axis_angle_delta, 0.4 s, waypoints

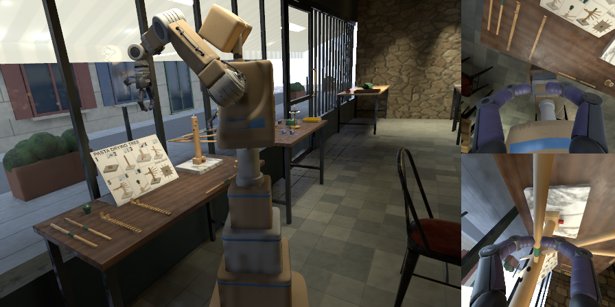R 317 -629 224, 52 16 -84, -73 60 -34, 6, tips 0 -12 130, 0 10 130. L 405 48 458, 0 0 -100, 0 -100 0, 22, tips 0 20 130, 0 -19 130. Base. Camera -133 1147 582, 17 -94 -28, -98 -16 -8

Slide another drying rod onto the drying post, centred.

right position: 4.1 4.8 0.1; rotation: 0.69 -0.50 0.53 0.1; gripper: 0.0; thumb: 0.0 0.6 -0.3; index: 0.0 -1.1 -0.7
left position: 0.0 0.0 0.0; rotation: -0.77 -0.60 -0.21 0.1; gripper: 2.2; thumb: 0.0 0.0 -0.1; index: 0.0 0.0 0.0
base: 0.0 0.0 -0.1
